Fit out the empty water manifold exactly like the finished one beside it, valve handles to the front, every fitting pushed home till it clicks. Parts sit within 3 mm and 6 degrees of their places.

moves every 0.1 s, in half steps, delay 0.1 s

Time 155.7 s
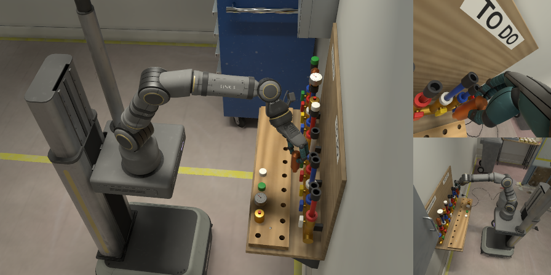C549 R548757461504600494557493418020t513522604i520555605m505555605e452715485

R569456541
R551488527
R531512514
R514516504
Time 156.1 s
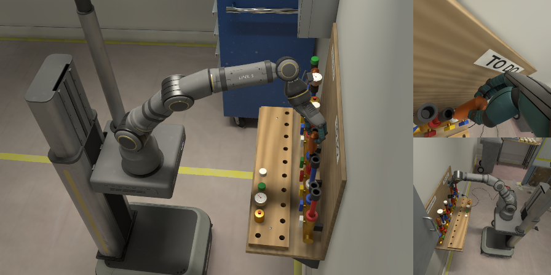C549 R559751468504600494557493418020t513522604i520555605m505555605e463723488

R504510500
hold
Rt500513497
hold
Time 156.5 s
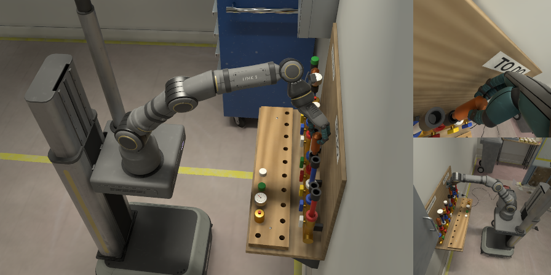C549 R560753468504600494557493418020t513522604i520555605m505555605e463723488

hold
R500500498
R500504498498500502500
R500512498
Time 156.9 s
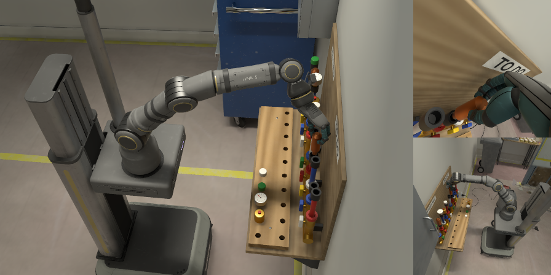C549 R560753468504600494557493418020t513522605i520554605m505555605e464723488

R500518498
R498522498
R498526498e495498489
R500526498
